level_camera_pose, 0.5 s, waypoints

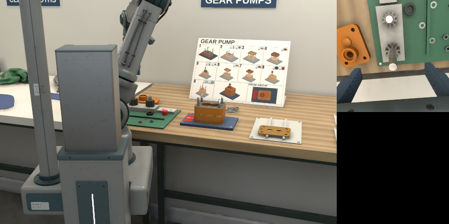R -150 343 1560, 0 100 0, -32 0 -95, 96. Camera 492, 0 31 95, 100 1 0
R462586640500600500468500405096

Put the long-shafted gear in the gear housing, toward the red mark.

R462593640500600500468500405028
